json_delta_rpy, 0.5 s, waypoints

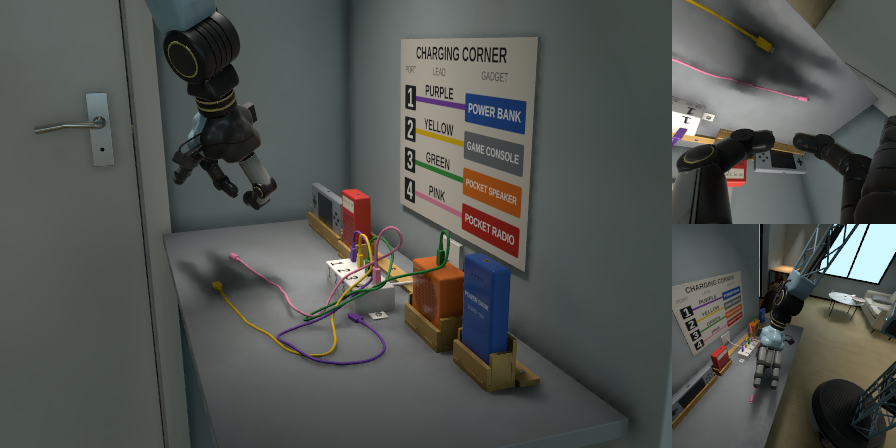R 483 602 137, 4 44 -90, -83 52 21, 21, tips 0 -23 158, 30 125 157, 0 21 160, -30 125 156. Camera 773 -483 393, -11 96 -27, 99 11 -2

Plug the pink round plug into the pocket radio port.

{"arm": {"position": {"x": -22.8, "y": 40.5, "z": -5.2}, "rotation": {"roll": -1.3, "pitch": 22.4, "yaw": -27.6}, "thumb": {"thumb_x": 0.0, "thumb_y": -0.5, "thumb_z": -0.3}, "index": {"index_x": 0.0, "index_y": -0.2, "index_z": 0.3}, "middle": {"middle_x": 0.0, "middle_y": 0.3, "middle_z": 0.1}, "ring": {"ring_x": 0.0, "ring_y": 0.4, "ring_z": 0.3}}}
